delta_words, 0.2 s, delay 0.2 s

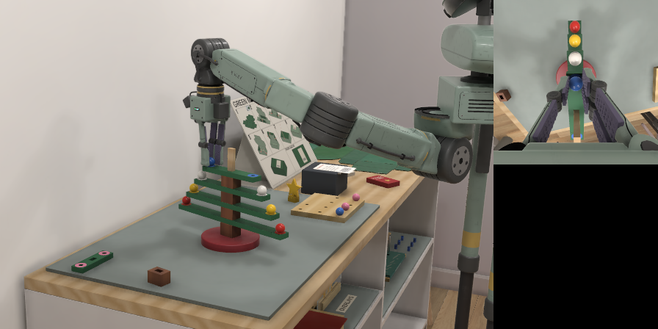R -80 380 1632, 0 100 0, 69 0 72, 19. Base. Camera 585, 0 24 97, 100 -2 0

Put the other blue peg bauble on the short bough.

R near 1 tipaway 0 open 10 B500500500
